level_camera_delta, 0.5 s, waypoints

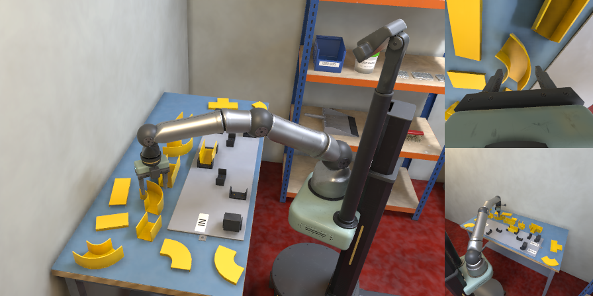R -217 912 1038, 0 100 0, 91 0 41, 70. Base. Camera 980, 2 58 82, 100 -3 0

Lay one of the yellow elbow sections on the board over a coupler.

R500536501 B500500500
